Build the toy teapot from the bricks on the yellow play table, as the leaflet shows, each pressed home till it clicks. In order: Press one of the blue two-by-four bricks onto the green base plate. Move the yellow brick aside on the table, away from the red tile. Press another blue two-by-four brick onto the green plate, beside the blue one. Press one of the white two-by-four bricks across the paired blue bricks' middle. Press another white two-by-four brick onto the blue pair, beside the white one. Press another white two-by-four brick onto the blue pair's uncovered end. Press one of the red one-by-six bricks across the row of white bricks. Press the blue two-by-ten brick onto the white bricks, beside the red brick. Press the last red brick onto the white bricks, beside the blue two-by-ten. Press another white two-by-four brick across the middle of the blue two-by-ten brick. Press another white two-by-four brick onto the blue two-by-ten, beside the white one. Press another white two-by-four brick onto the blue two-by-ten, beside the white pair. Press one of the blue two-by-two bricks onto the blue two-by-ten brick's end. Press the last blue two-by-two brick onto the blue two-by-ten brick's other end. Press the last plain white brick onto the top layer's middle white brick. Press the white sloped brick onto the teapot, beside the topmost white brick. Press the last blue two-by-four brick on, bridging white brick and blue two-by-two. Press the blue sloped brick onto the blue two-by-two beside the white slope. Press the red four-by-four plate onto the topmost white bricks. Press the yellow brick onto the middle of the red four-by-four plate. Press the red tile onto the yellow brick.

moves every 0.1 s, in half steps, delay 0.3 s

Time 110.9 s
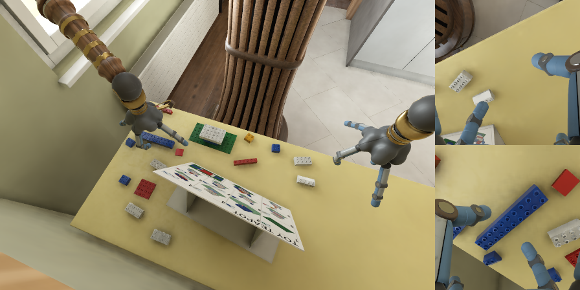C563 R432687354499600500466500406076t500453678i646500658m500548678r356500660e374566424 L619668316500600500600500500106t500562679i646500658m500437679r354500657e694532347

R501532502499500498500t500511500m500489500
R500518500t500511500m500489500r497500497
Rt500511500m500488500
Rt500511500m500488500
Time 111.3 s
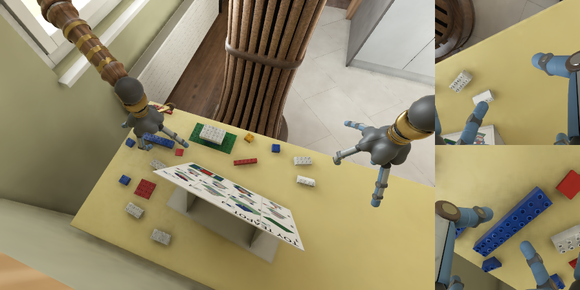C563 R432693354500600500466500406064t500459678i646500658m500542679r357500661e375569424 L619668316500600500600500500106t500562679i646500658m500437679r354500657e694532347

Rt500511500m500488500
R499500502t500511500m500488500
Rt500502499m500495498
R501498502t500511493i495500504m500482489r499500499
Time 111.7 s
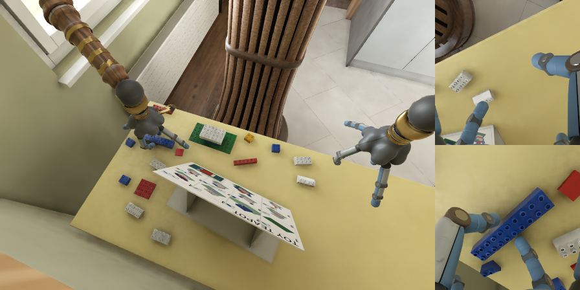C563 R432694354500600500466500406037t500472678i646500658m500529679r358500661e375570424 L619668316500600500600500500106t500562679i646500658m500437679r354500657e694532347

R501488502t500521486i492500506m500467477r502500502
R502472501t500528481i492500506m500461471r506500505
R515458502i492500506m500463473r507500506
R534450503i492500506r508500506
